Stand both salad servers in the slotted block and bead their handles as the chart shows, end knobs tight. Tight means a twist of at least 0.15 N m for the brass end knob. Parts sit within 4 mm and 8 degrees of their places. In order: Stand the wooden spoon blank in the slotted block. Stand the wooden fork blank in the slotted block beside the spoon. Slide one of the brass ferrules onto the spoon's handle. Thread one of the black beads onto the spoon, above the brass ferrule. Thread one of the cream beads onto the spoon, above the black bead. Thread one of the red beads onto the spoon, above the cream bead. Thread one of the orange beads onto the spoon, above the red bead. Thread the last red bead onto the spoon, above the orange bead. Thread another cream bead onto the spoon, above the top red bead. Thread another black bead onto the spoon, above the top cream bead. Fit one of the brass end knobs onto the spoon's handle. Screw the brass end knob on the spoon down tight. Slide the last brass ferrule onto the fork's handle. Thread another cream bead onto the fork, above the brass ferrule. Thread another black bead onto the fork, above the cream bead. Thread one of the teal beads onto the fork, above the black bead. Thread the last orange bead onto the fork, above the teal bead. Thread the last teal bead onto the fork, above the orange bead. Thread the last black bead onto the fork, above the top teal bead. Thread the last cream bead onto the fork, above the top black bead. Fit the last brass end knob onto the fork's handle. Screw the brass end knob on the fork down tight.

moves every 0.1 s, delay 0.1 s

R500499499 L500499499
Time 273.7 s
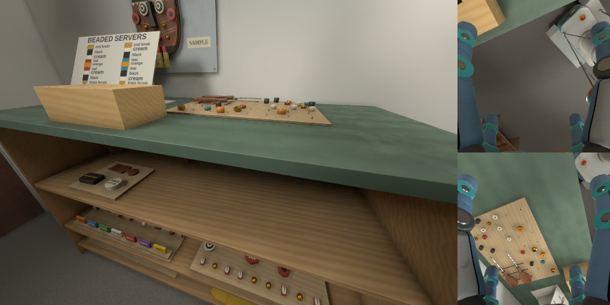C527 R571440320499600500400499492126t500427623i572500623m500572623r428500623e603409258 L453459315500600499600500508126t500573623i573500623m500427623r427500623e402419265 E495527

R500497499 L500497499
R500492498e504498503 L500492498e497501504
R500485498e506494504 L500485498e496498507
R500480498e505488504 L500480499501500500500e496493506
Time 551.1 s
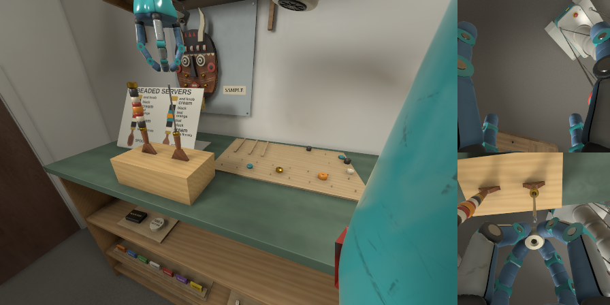C526 R463498348500600500531500405014t500487623i514500623m500515623r486500623e534460346 L403462258501600500567500575126t500573623i573500623m500427623r427500623e396436191 E451526

R501511499
R501510499
R501511500
R500513500
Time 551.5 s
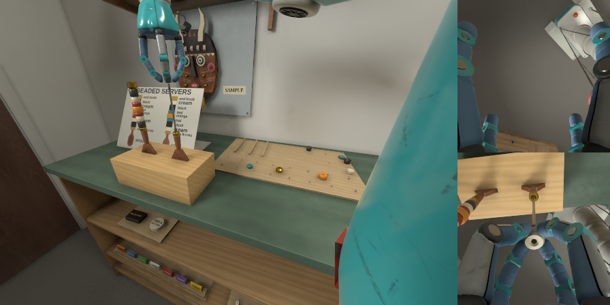C526 R463504348500600500531500405014t500487623i514500623m500515623r486500623e535463347 L403462258501600500567500575126t500573623i573500623m500427623r427500623e396436191 E451526

R500518499
R501522499m501486493r511500495
R501525499m501486493
R501526499m501486493
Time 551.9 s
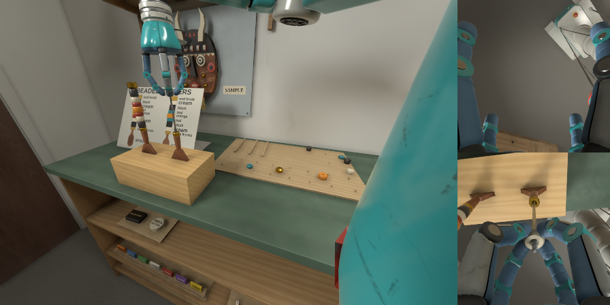C526 R463512348500600500531500405014t500487623i514500623m500515623r486500623e535466347 L403462258501600500567500575126t500573623i573500623m500427623r427500623e396436191 E451526

R500523499m501486493
R500517500m501486493
R501508500m501486493
Rm501486493
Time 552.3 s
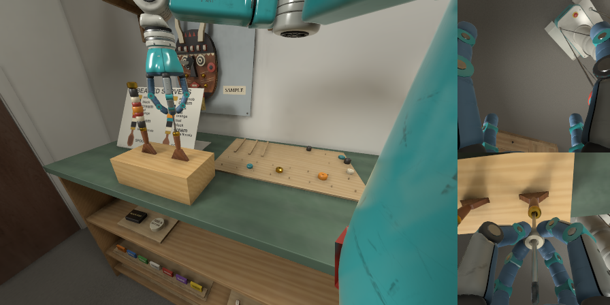C526 R463523348500600500531500405014t500487623i514500623m500515623r485500623e536472348 L403462258501600500567500575126t500573623i573500623m500427623r427500623e396436191 E451526

Rm501486493
Rm501486493
Rm501486493
Rt500506498i491500496m501489495r508500496
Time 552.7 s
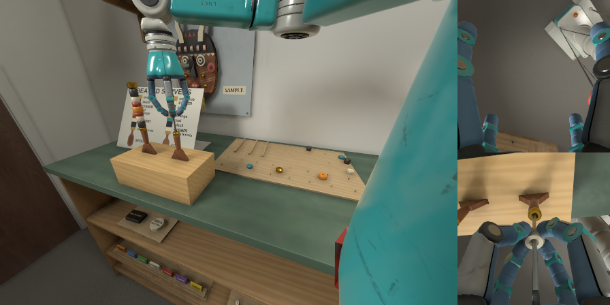C526 R463523348500600500531500405014t500487623i514500623m500515623r485500623e536472348 L403462258501600500567500575126t500573623i573500623m500427623r427500623e396436191 E451526

Rt500502499i497500499m500496498r503500499
R501497499t500499500i501500500m500501500r499500500
R501490499t500498500i502500500m500502500r498500500
R501482499t500497500i503500500m500503500r497500500
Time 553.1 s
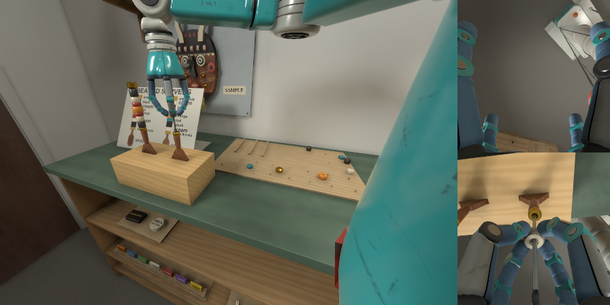C526 R463523348500600500531500405016t500486623i515500624m500516624r485500623e536471348 L403462258501600500567500575126t500573623i573500623m500427623r427500623e396436191 E451526

R501474499t500496500i504500500m500504500r496500500
R501466499t500488500i512500500m500511500r488500500
R502458500t500484499i516500499m500516499r484500500
R508454500500501500500r487500500
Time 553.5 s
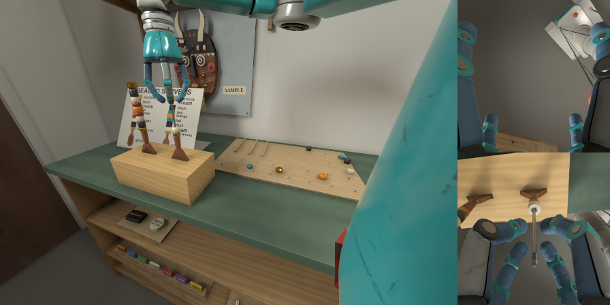C526 R463511348500600500531500405032t500477624i522500624m500522624r477500623e535465347 L403462258501600500567500575126t500573623i573500623m500427623r427500623e396436191 E451526

R526462503500511500500t500492500i509500500m500508500
R545475508501521500500t500497500
R558490511500524500500m500501500
R563501511500523500500
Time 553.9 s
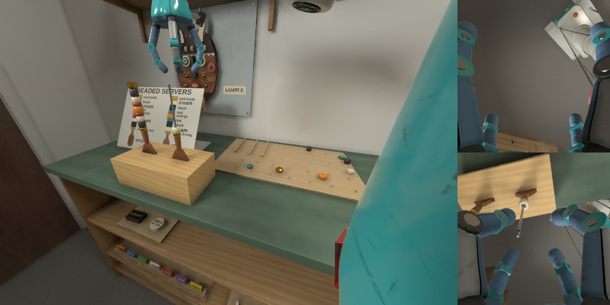C526 R474497350500600501515501401052t500467623i533500623m500533623r467500623e545460348 L403462258501600500567500575126t500573623i573500623m500427623r427500623e396436191 E451526

R562510511500521500500
R558515510500522500500
R547516508499527500500
R537516506499532500500
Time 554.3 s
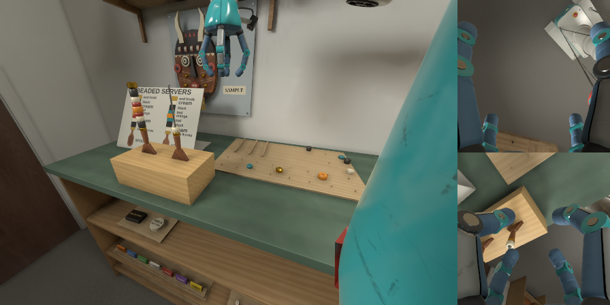C526 R502502355499600501476501403053t500467623i533500623m500533623r467500623e575458344 L403462258501600500567500575126t500573623i573500623m500427623r427500623e395436191 E451526

R541521508500533500500
R551527510500531500500
R557529510500530500500
R557530510500531500500
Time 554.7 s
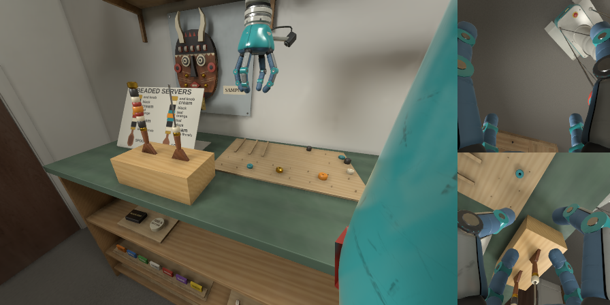C526 R519511358499600500438500421053t500467623i533500623m500533623r467500623e589457338 L402462258501600500567500575126t500573623i573500623m500427623r427500623e396436191 E451526

R556530510500531500500
R555530510500530500500
R556530511500530500500
R557530511500530500500e515492481
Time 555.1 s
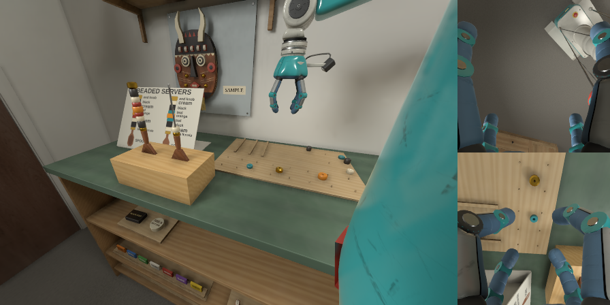C526 R543525363500600500410500457053t500467623i533500623m500533623r467500623e602451325 L403462258501600500567500575126t500573623i573500623m500427623r427500623e396436191 E451526

R557530510500531500500
R556530511500531500500
R556531510500530500500
R556530510500530500500
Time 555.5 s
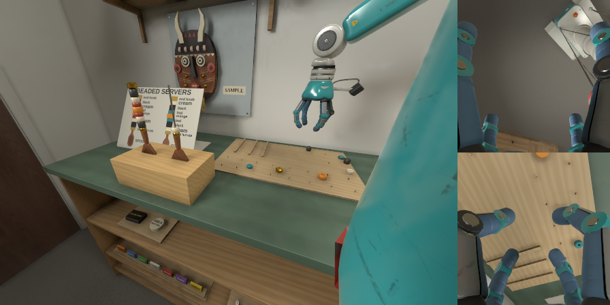C526 R568538368499600500400499502053t500467623i533500623m500533623r467500623e607448319 L403462258501600500567500575126t500573623i573500623m500427623r427500623e395436191 E451526

R556530510500530500500
R554529510500530500500
R549527510500527500500
R544524509500524500500
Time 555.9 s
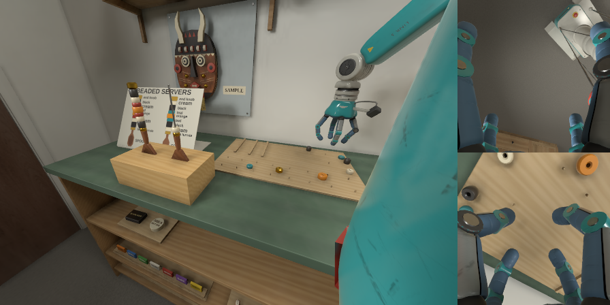C526 R595553373499600500414499551053t500467623i533500623m500533623r467500623e606451322 L403462258501600500567500575126t500573623i573500623m500427623r427500623e395436191 E451526

R538520507500520499500
R532516506500517499500
R525512504500514500500
R518509503501510500500
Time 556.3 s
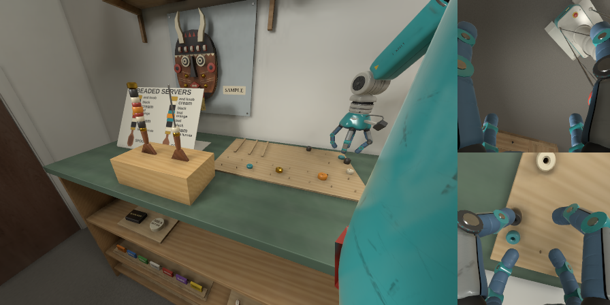C526 R609561376500600500430500571053t500467623i533500623m500533623r467500623e605456325 L403462258501600500567500575126t500573623i573500623m500427623r427500623e395436191 E451526

R510505502501505500500
R503500500500502500500
hold
hold
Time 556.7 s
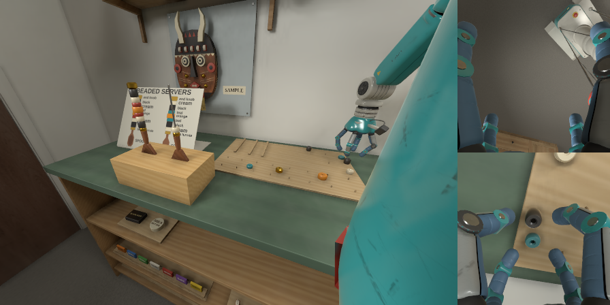C526 R614564377500600500438499578053t500467623i533500623m500533623r467500623e604458327 L403462258501600500567500575126t500573623i573500623m500427623r427500623e395436191 E451526

R500505500t500504500i495500500m500496500r504500500
R500511500m500495500r505500500
R501515499t500504500i494500500r505500500
R501516499t500504500i494500500m500495500r505500500
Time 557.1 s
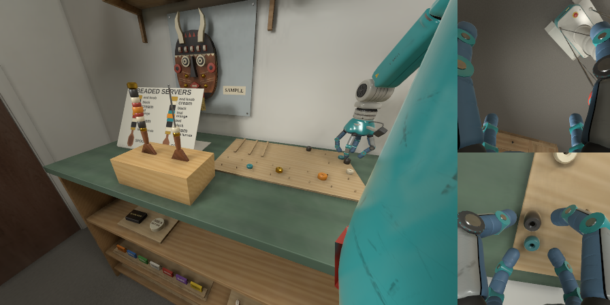C526 R614566377500600500437499578048t500469623i530500623m500531623r469500623e603460328 L403462258501600500567500575126t500573623i573500623m500427623r427500623e395436191 E451526

R501514499t500504500i494500500m500495500r505500500
R500511499t500504500i494500500m500495500r505500500
R500507500t500504500i494500500m500495500r505500500
R500505500t500504500i494500500m500495500r505500500
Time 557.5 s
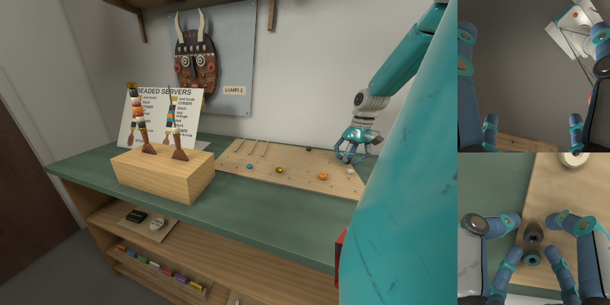C526 R614573376500600500437500578038t500474623i524500623m500525623r475500623e602464331 L403462258501600500567500575126t500573623i573500623m500427623r427500623e395436191 E451526

Rt500504500i494500500m500495500r505500500
Rt500504500i494500500m500495500r505500500
Rt500504500i494500500m500495500r505500500
Rt500504500i494500499m500495500r505500500
